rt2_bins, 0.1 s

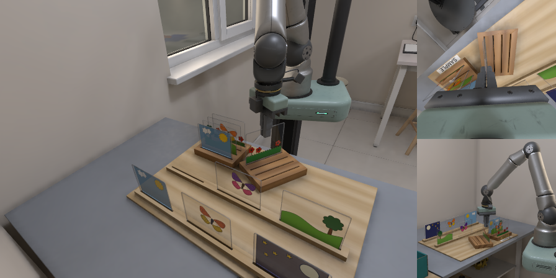R 430 -67 129, 0 0 -100, 77 64 0, 2. Base. Camera 1019 -27 493, -79 -29 -54, -29 95 -9

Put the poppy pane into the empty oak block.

0 128 128 125 128 128 128 254 128 128 128
